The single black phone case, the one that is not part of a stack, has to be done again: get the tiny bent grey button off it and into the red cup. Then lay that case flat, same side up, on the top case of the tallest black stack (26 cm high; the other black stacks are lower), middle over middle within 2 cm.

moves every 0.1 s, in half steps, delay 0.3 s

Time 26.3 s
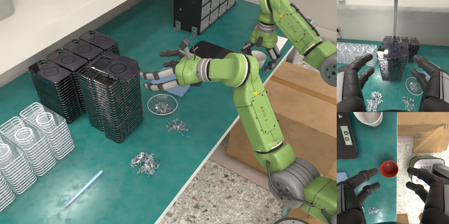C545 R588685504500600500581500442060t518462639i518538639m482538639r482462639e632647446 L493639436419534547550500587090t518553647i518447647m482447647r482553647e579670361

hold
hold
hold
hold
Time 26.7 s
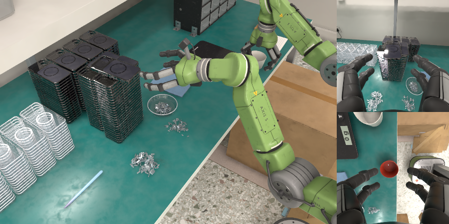C545 R588685504500600500581500442060t518462639i518538639m482538639r482462639e632647446 L493639436419534547550500587090t518553647i518447647m482447647r482553647e579670361

hold
hold
hold
hold
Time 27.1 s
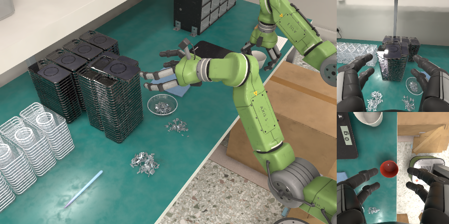C545 R588685504500600500581500442060t518462639i518538639m482538639r482462639e632647446 L493639436419534547550500587090t518553647i518447647m482447647r482553647e579670361

done
